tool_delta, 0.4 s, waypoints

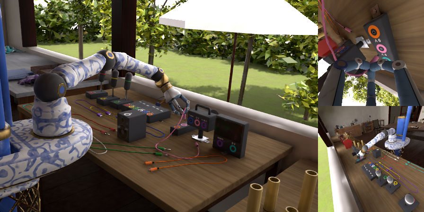R 155 521 1507, 59 72 -37, 26 26 93, 1, tips 0 -11 133, 5 2 130, -8 5 133. Base. Camera 1376, 1 31 95, 100 -5 0

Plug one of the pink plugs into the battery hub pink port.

R504500503501499499499t500506496i494497496m508494493 B500500500
